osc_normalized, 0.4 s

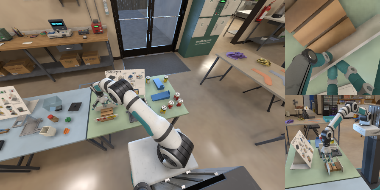R 620 390 83, 0 0 -100, 100 -1 0, 12, tips 0 -14 147, 113 -37 129, 9 12 147, -8 11 147, -111 -36 131. Base. Camera 17 170 879, 61 -16 -77, -26 -97 0

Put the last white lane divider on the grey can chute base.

[-0.003, -0.004, -0.035, 0.002, -0.005, 0.000, 1.00, 0.000, 0.020, -0.001, 0.000, 0.000, 0.000, -0.028, -0.037, 0.007, 0.018, -0.027, 0.009, 0.000, 0.000, 0.000, 0.000, 0.000, 0.000]
